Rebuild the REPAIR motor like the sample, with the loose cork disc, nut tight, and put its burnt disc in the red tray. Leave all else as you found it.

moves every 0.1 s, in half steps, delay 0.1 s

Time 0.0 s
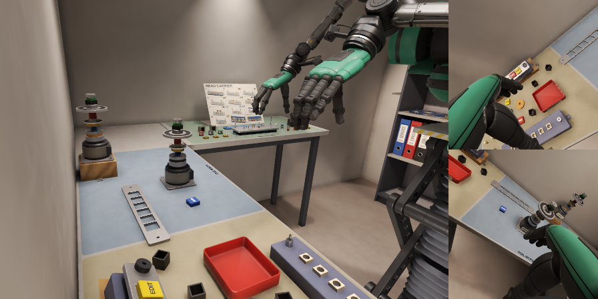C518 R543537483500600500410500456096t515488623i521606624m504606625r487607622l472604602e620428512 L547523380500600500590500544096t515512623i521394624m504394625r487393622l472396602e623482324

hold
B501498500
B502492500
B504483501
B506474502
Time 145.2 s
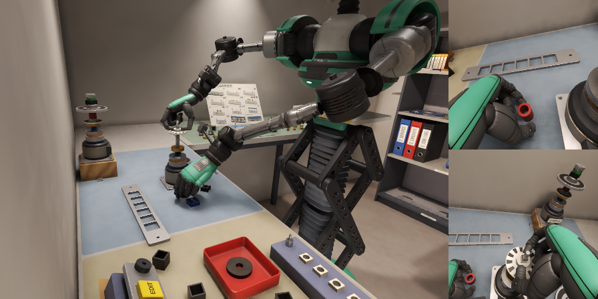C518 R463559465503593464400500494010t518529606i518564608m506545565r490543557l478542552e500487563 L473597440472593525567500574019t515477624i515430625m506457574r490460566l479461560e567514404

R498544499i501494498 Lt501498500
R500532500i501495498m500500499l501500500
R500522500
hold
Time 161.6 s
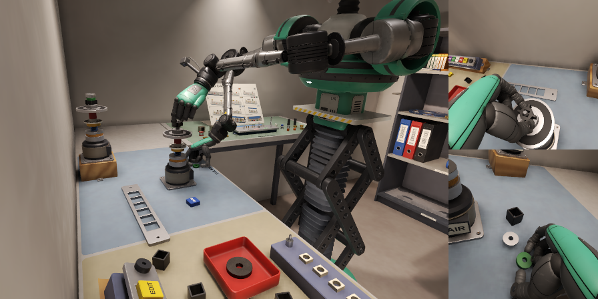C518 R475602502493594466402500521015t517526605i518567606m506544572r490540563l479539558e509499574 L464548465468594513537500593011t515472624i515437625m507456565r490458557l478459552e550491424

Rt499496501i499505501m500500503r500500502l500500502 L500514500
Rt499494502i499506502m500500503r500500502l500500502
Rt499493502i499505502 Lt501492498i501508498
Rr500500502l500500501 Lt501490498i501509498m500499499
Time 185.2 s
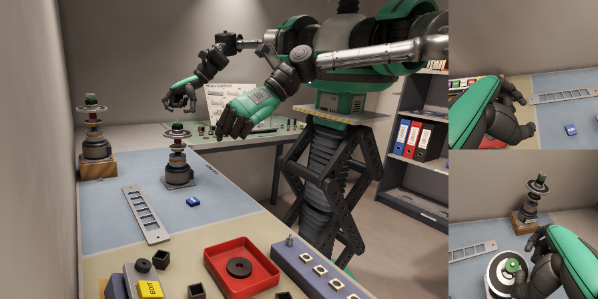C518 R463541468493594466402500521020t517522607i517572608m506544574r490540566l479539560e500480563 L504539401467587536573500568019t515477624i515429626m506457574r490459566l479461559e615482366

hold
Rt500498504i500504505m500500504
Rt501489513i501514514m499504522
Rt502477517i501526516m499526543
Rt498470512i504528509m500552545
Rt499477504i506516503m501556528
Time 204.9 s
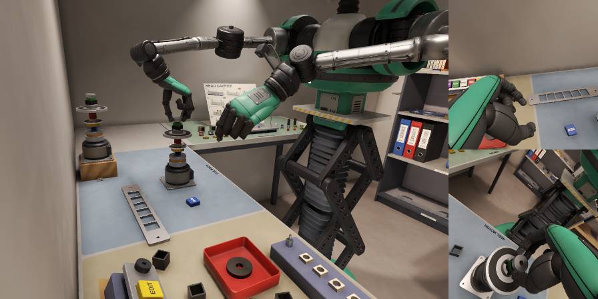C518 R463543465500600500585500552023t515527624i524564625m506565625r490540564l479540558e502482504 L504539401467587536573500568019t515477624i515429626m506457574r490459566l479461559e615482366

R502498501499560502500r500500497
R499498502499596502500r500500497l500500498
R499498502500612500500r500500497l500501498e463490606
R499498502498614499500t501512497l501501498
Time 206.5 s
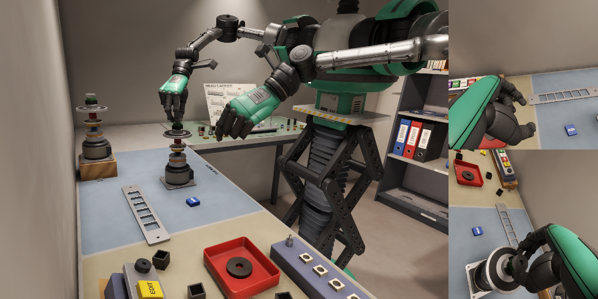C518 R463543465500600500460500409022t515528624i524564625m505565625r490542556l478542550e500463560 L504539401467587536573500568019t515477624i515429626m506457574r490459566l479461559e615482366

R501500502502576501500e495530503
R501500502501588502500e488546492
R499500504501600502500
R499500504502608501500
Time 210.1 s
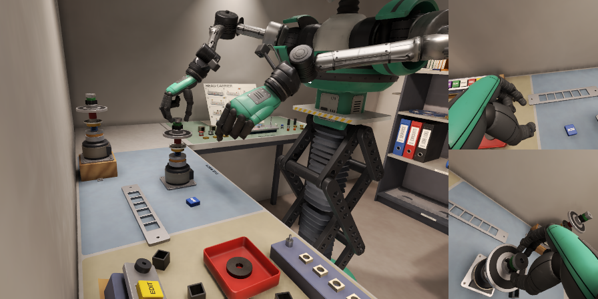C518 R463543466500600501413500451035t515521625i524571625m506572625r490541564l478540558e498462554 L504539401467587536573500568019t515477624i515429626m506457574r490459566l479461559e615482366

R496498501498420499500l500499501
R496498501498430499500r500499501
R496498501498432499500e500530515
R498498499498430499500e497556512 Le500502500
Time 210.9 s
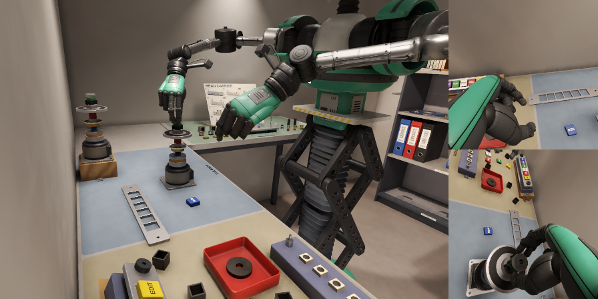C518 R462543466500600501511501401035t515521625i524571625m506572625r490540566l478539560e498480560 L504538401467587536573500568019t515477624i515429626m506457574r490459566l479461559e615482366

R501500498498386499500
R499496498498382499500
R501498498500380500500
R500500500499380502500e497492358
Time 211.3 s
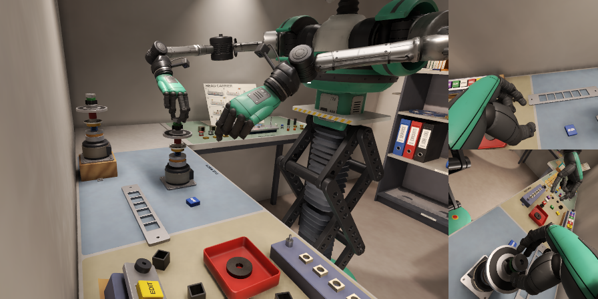C518 R463543466500600499579499439035t515521625i524571625m506572625r490540566l478539560e495486539 L504539401467587536573500568019t515477624i515429626m506457574r490459566l479461559e615483366

R500500500501380502500
R498496499501382502500
R501498498503386503500
R498496499503392503500e536482398
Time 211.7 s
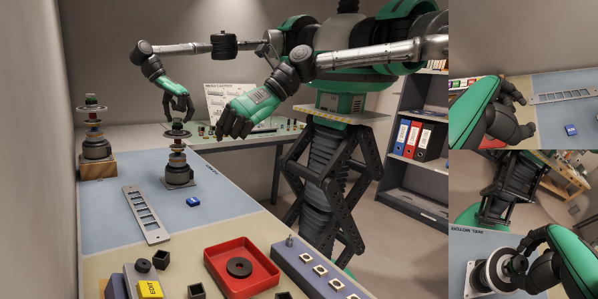C518 R463544465501600498599499515035t515521625i524571625m506572625r490540566l478539560e499485512 L504539401467587536573500568019t515477624i515429626m506457574r490459566l479461559e615482366

R498496501503424503500
hold
R497496503501492502500
hold
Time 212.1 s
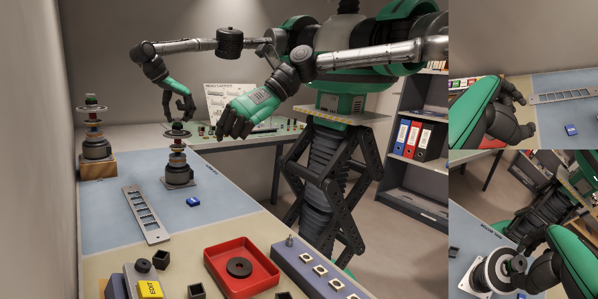C518 R463543465501600500588500547035t515521625i524571625m506572625r490540566l478539560e502483504 L504539401467587536573500568019t515477624i515429626m506457574r490459566l479461559e615483366

hold
Rt500506500i500496500m500496501
Ri500495500
Rt500506500m500495500
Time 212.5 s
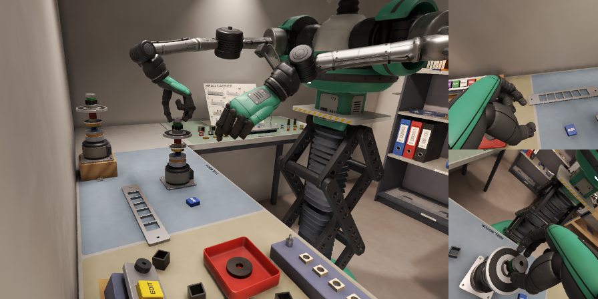C518 R463543465500600500588500547029t515525625i524568625m506569626r490540566l478539560e502483505 L504539401467587536573500568019t515477624i515429626m506457574r490459566l479461559e615483366

Rt500501500i500495500m500494500
Ri500495500m500494499
Ri500495500m500499500
Rt500504499i499499500m500498499
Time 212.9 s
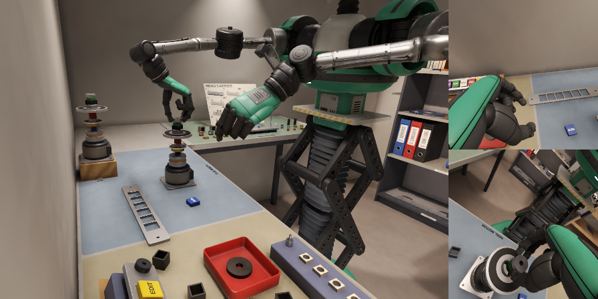C518 R463543466500600500588500547025t515524625i524564626m507565626r490540566l478539560e502483505 L504539401467587536573500568019t515477624i515429626m506457574r490459566l479461559e615483366

Rt500512497i499497499m500495498r500501499l501500499
Rt501517495i499495498m499492497r500500497l501500497
Rt501514496m499493497
R500500500500516500500t501513497r500500497
R502500501499556502500r500500497l501501497
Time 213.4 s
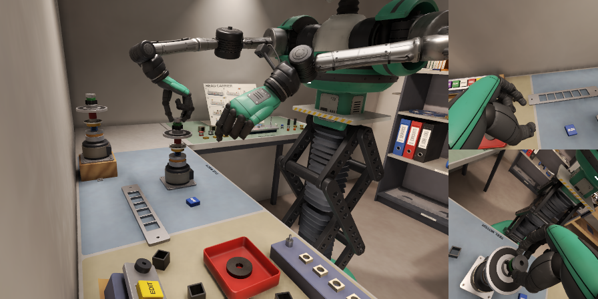C518 R463543465500600500588500547023t515527624i524564625m506565625r490540563l479539557e502483505 L504539401467587536573500568019t515477624i515429626m506457574r490459566l479461559e615483366

R500500500499592502500e471496577
R500498500500610500500t501514497i499494499m500493498r500500497
R500498500500614500500t502516496i498493498m500492497r500500497l500500498e470492625
R500498500498614499500t502517496i498492498m500490497l500500498
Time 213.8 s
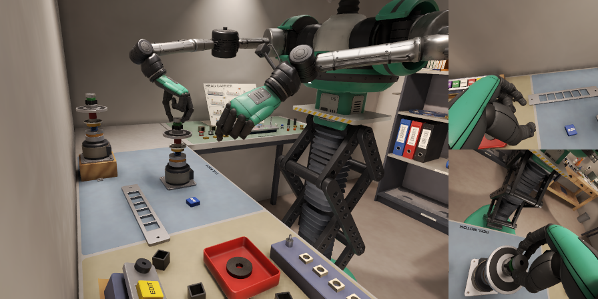C518 R463543465499600501599501486022t515527624i524564626m506565625r490540560l479540554e496482523 L504539401467587536573500568019t515477624i515429626m506457574r490459566l479461559e615482366

R500498500498614499500t502517495i498491497r500501497l500500498e493488639
R500498500498614499500l500501498
R499498502498614499500m500490496e514478622
R499500502498614501500
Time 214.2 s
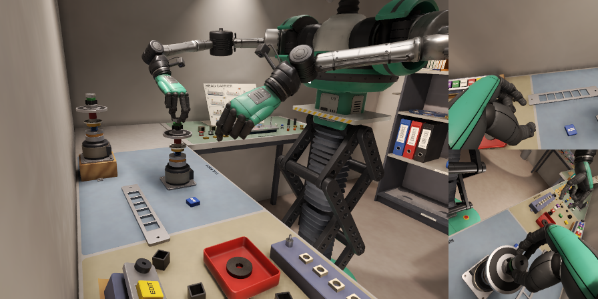C518 R463543465500600501560501420022t515528624i524564625m506565626r490541557l479540552e496479549 L504539401467587536573500568019t515477624i515429626m506457574r490459566l479461559e615482366

R500498500498608501500r499502499l500501499
R500498500499594502500e518454555
R499500502500582500500
R499500502500576500500
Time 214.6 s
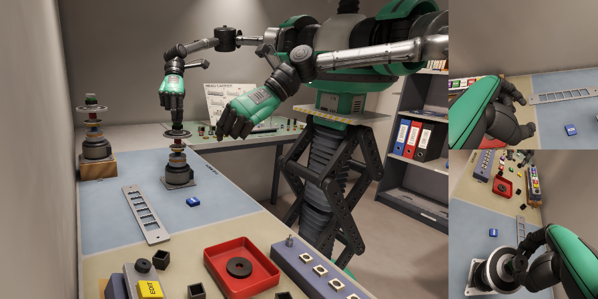C518 R463543465500600501494501400022t515528624i524564625m506565626r490542556l478541551e499471561 L504539401467587536573500568019t515477624i515429626m506457574r490459566l479461559e615482366

R501500502500572500500
R501500502500568500500e503488505
R501500502502570501500e498518506
R501500502502582501500e495536496 Le500502500
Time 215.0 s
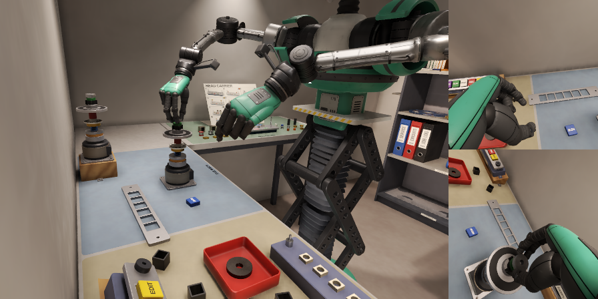C518 R463543465500600500448500415022t514528624i524564625m506566626r490543556l478542551e500468563 L504539401467587536573500568019t515477624i515429626m506457574r490459566l479461559e615482366

R499500502502596501500
R499500504500606500500
R499500504501612502500
R499500502502614501500e479502411
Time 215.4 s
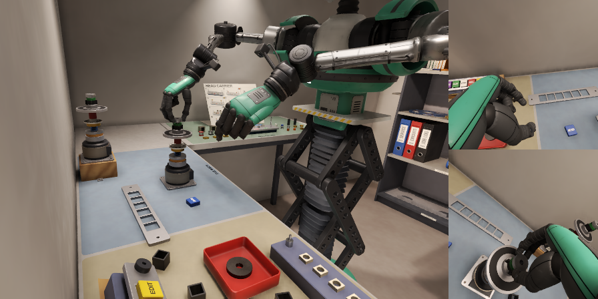C518 R463543465500600499406500465022t515528624i524564625m506565625r490543556l478542551e497473555 L504539401467587536573500568019t515477624i515429626m506457574r490459566l479461559e615483366

R499500502502614501500
R501500502502614501500e489502395
R501500504502614501500e496502399
R501500504502612499500
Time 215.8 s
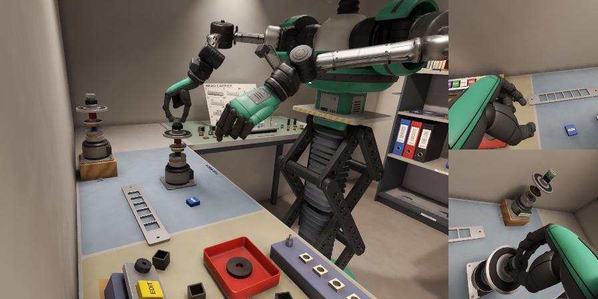C518 R463543465499600499409500542022t516528624i524564625m506565625r490543556l478542551e495473535 L504539401467587536573500568019t515477624i515429626m506457574r490459566l479461559e615482366

R501500502502612499500
R501500502502612499500e513508412
R503502503502612501500e521482417
R501500502500612500500e522482419
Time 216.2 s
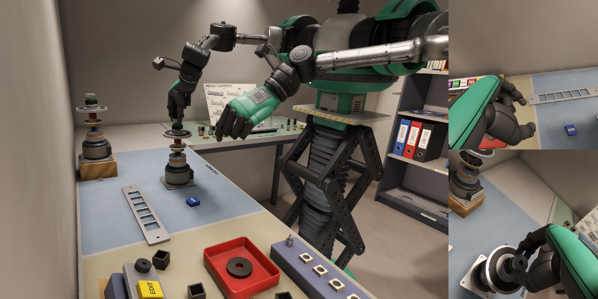C518 R462543465500600500465500594022t516527624i524564625m506564625r490543556l478542551e497474517 L504539401467587536573500568019t515477624i515429626m506457574r490459566l479461559e615483366

R501500502500610500500e522504435
R501500502500576500500
R501500502500534500500
hold
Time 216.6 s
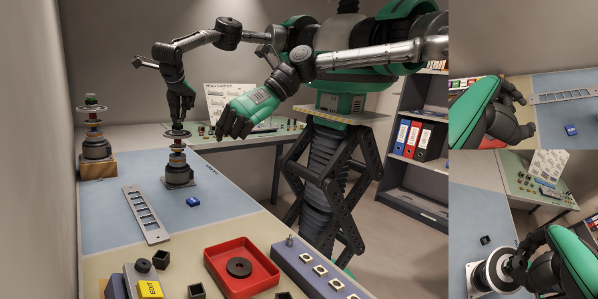C518 R463543465500600500528500596022t516527624i524563625m506564625r490543556l478542551e500476508 L504539401467587536573500568019t515477624i515429626m506457574r490459566l479461559e615483366

hold
Rt500515496i499493498m500493498
R502500501500494500500t500506499i499497499m500497499
R502500501500482500500t500499500i500501500m500501500
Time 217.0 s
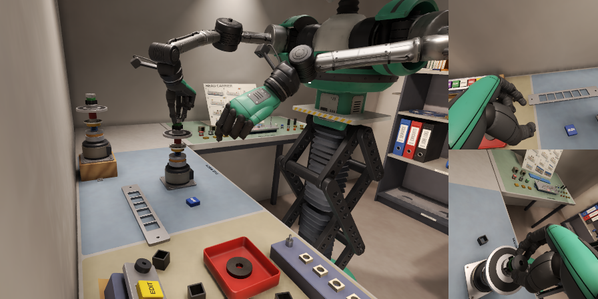C518 R463543465500600500528500596023t516526624i524563625m506564625r490543556l478542551e500476508 L504539401467587536573500568019t515477624i515429626m506457574r490459566l479461559e615483366

R502500501500464500500t500499500
R499500502498432499500t500499500i500502500m500502500e490466528
R499500502498402499500t499499500i500502500m500503500
R499498502500386500500t499496500i500505500m500505500
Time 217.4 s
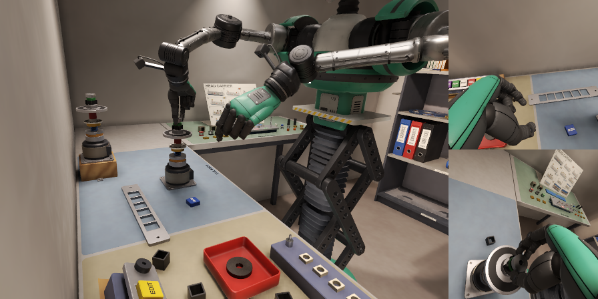C518 R463544465500600500486500599027t516524625i524566625m506566625r490543556l478542551e499470513 L504539401467587536573500568019t515477624i515429626m506457574r490459566l479461559e615483366

R500498500500384500500t499496499i500506500m500505500r500498503l500499501e490452566
R500498500498386499500t499498500m500504500r500498506l500498505
R500498500498386499500r500499505l500499504e496458584
R501500502498384499500r500500503l501499506
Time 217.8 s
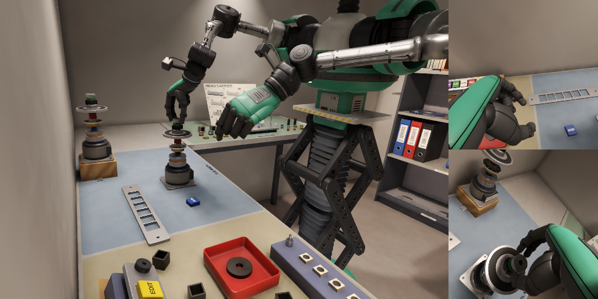C518 R462543465500600500419500558036t515521625i524572625m506572625r490541561l478540554e497461528 L504539401467587536573500568019t515477624i515429626m506457574r490459566l479461559e615482366

R502500501500384500500t500501500r500500502e499492601
R502498501500386500500r500500502l501499504
R500498500498386499500r500500502l500500502e508524608
R500498500496384499500r500500502
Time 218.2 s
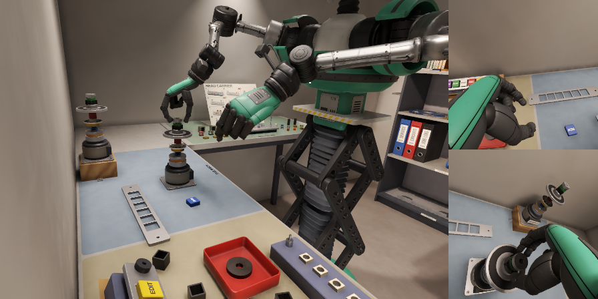C518 R463543465500600501402501481035t515521625i524572625m506572625r490541563l479539559e497461548 L504539401467587536573500568019t515477624i515430626m506457574r490459566l479461559e615483366

R499500502498388499500r500500502l500500501
R498500501498402501500r500500502
R496498501498420499500
R496498501498430499500
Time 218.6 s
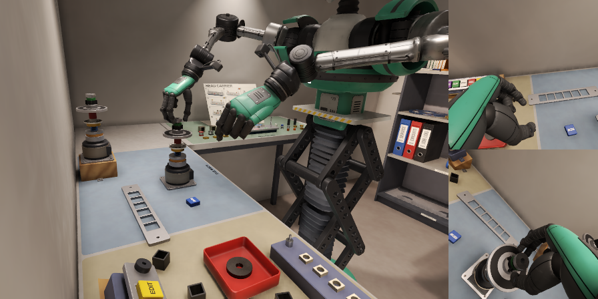C518 R463544465500600501437501423035t515521625i524572625m506572625r490541566l478539560e500464560 L504539401467587536573500568019t515477624i515430626m506457574r490459566l479461559e615483366

R496498499498432499500e501524513
R498500499498430499500e497550512 Le500500500
R498500501498430499500e495566505
R498498501500422500500e493574494
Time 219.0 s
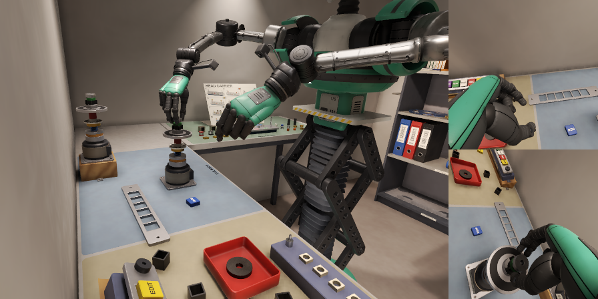C518 R463543465500600500479500402035t515521625i524572625m506572625r490541566l478539560e500472563 L504539401467587536573500568019t515477624i515429626m506457574r490459566l479461559e615483366

R499500502500410500500
R500500500498398499500
R501498498498390499500
R501500498500384500500
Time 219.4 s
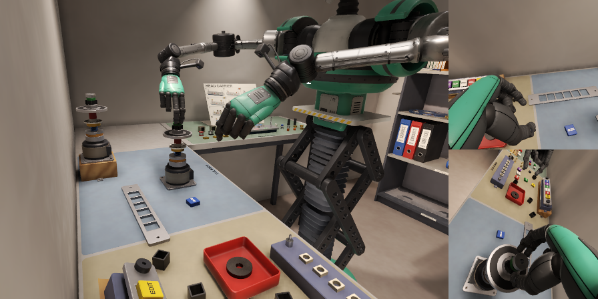C518 R462543466500600500536500407035t515521625i524572625m506572625r490541566l478539560e497481557 L504538401467587536573500568019t515477624i515429626m506457574r490459566l479461559e615483366

R501500498500382500500e487510372
R501500498500382500500
R500498500499384502500e506492357
R500502500501384502500
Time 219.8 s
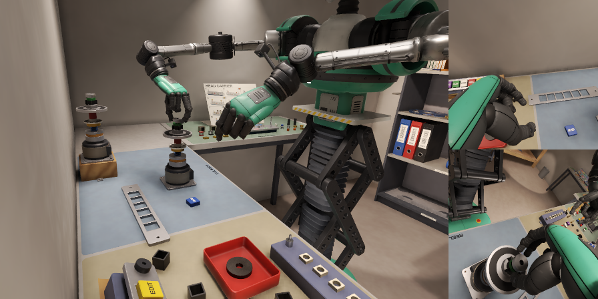C518 R463544465501600499596499471035t515522625i524572625m506572625r490541566l478539560e495485527 L504539401467587536573500568019t515477624i515430626m506457574r490459566l479461559e615483366

R498498499501384502500
R500498500503396503500
R499496502503436503500
hold
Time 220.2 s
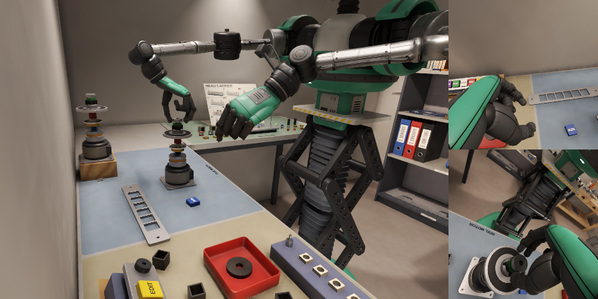C518 R463544465501600499593499536035t515522625i524572625m506572625r490541566l478539560e501484507 L504539400467587536573500568019t515477624i515429626m506457574r490459566l479461559e615483366

hold
hold
hold
hold
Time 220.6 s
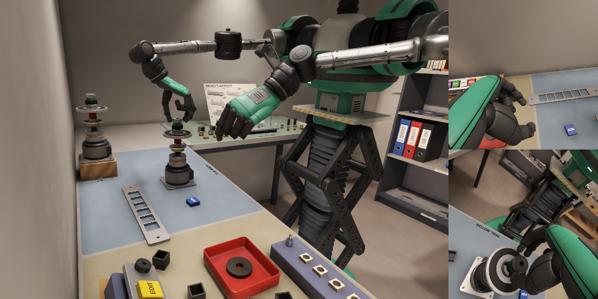C518 R463543466500600500593500537035t515522625i524572625m506572625r490541566l478539560e501484506 L504539401467587536573500568019t515477624i515429626m506457574r490459566l479461559e615483366

Rt500504500i500497500m500496500
Rt500506500i500495500m500495500
Rm500495500
Rt499500500i500495500m500495500
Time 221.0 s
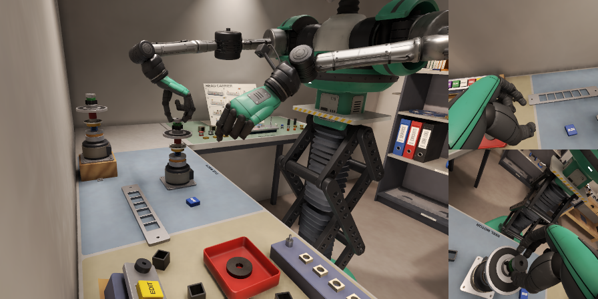C518 R463543465500600500593500537028t515525625i524568625m506567625r490541566l478539560e501484506 L504539401467587536573500568019t515477624i515429626m506457574r490459566l479461559e615483366

R500500500i500495500m500495500
Ri500495500m500498500
Rt500502500i499500500
Rt501509498i499498499m500496498r500500499l501500499
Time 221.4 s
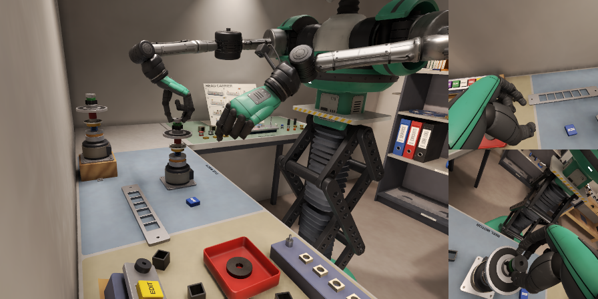C518 R463543466500600500593500537026t515524625i524564626m506565626r490541566l478539560e501484506 L504539401467587536573500568019t515477624i515429626m506457574r490459566l479461559e615483366

Rt501515496i499495498m500494497r500500497l501500497
hold
R500500500500512500500t500512497i499494498m500493497r500500497
R500500500500554500500r500500497l501500497e485496541
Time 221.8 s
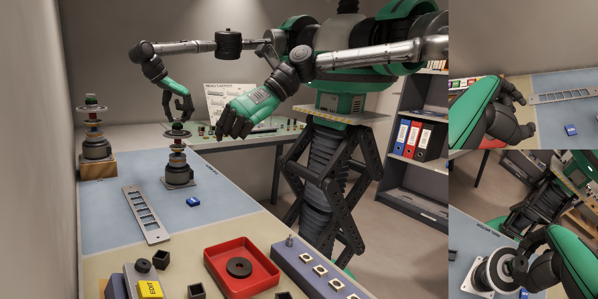C518 R463544465500600500594500535023t515527624i524564625m506565625r490541563l479539557e501484506 L504539401467587536573500568019t515477624i515429626m506457574r490459566l479461559e615483366

R500500500500594500500
R500498500500616500500t501513497i499494499m499492498r500500497
R500498500500620500500t501514496i499493498m499491497r500501497l500500498e475498646
R500498500498620499500t502516496i499492498m499490497l500500498
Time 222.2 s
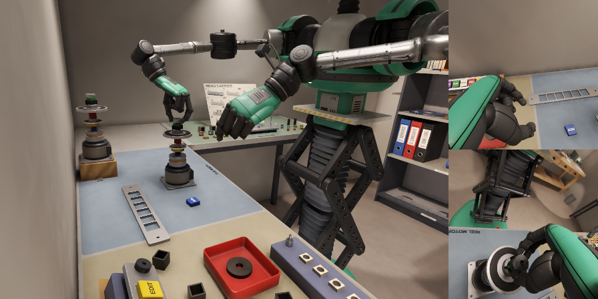C518 R463544465499600501594501465023t515527624i524564625m506566625r490541559l479539554e495484528 L504539401467587536573500568019t515477624i515429626m506457574r490459566l479461559e615483366

R500498500498620499500r500501497l500501498
R500498500498622501500e513486634
R499498502499618502500t501516496r500501498l500501499
R499498502498610501500e521468591
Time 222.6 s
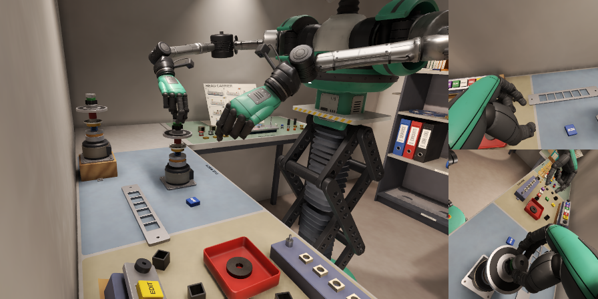C518 R463544465499600501538501408022t515528624i524564625m506565626r490542557l479540552e497481554 L504538401467587536573500568019t515477624i515429626m506457574r490459566l479461559e615482366

R498500501498602499500e519462565
R499500502498592499500r499501499l500501499
R499498502500582500500
R499500502499576502500
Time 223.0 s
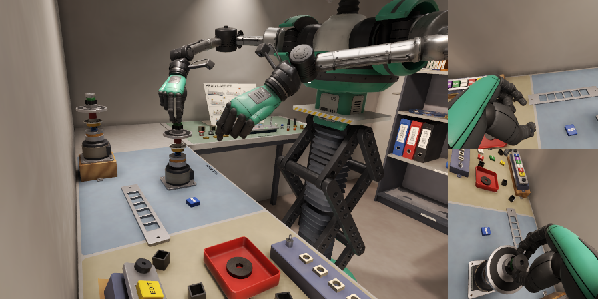C518 R463544465500600500474500403022t515528624i524564625m506565626r490543556l478541551e500474563 L504539401467587536573500568019t515477624i515429626m506457574r490459566l479461559e615482366

R501500502502578501500
R501500502502582501500
R499500502500588500500
R499500504499598502500
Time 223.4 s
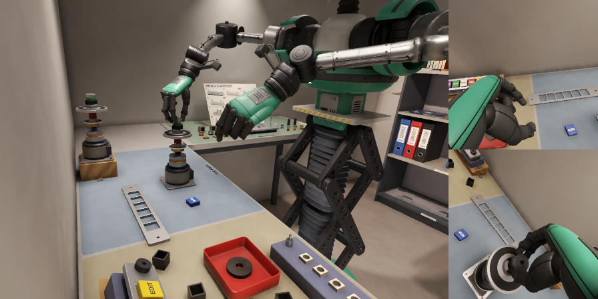C518 R463544465501600500427500432022t515528624i525564625m506566626r489543556l478541551e499471562 L504539401467587536573500568019t515477624i515430626m506457574r490459566l479461559e615483366

R499500504502610501500
R499500504502618501500
R499500504502622501500e479508403
R499500504502622501500t499515496
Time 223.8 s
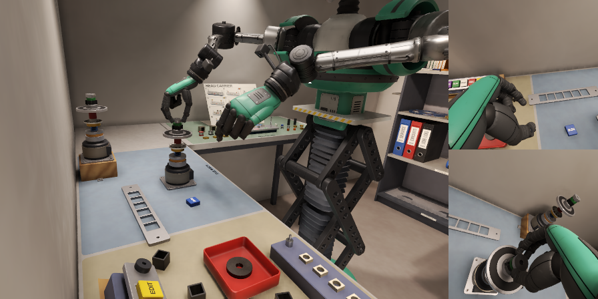C518 R463544465500600499400500504022t516528624i525564625m506565626r489543556l478541551e495473548 L504539401467587536573500568019t515477624i515429626m506457574r490459566l479461559e615483366

R501500504502620501500e492516394
R501500504502618499500
R501500504502618499500e505522404
R503502503502620499500e512506402
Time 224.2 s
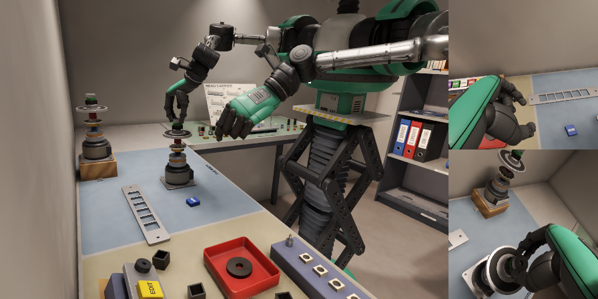C518 R462544465500600499435501576022t516527625i524563625m506564625r489543556l478541551e495477528 L504539401467587536573500568019t515477624i515429626m506457574r490459566l479461559e615483366

R503502503502620499500e519482406
R503502503502618499500e524478411
R501500502500616500500t498517495e522500427
R502500501500582500500
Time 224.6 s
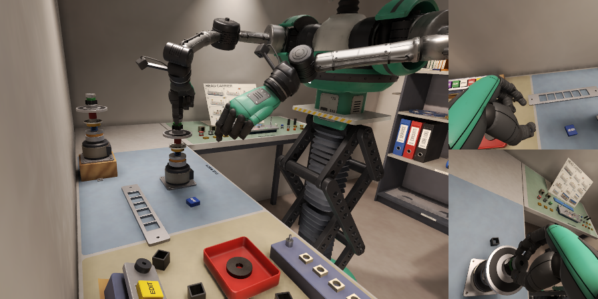C518 R462544465500600500512500599022t515526625i524563625m506564625r489543556l478541551e499475510 L504539401467587536573500568019t515477624i515429626m506457574r490459566l479461559e615483366

hold
R504500501500506500500
hold
hold
